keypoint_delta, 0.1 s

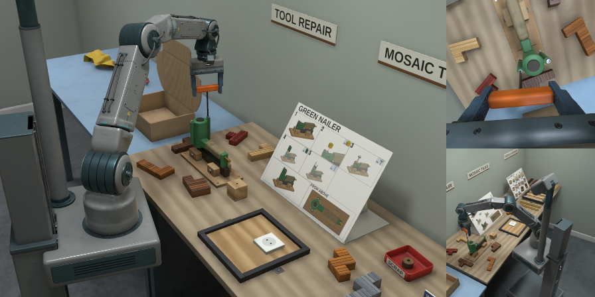R -56 713 1749, 1 100 -1, -96 0 -28, 83. Base. Camera 980, 0 48 88, 100 0 0

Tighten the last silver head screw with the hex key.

R501495500477500524521499477
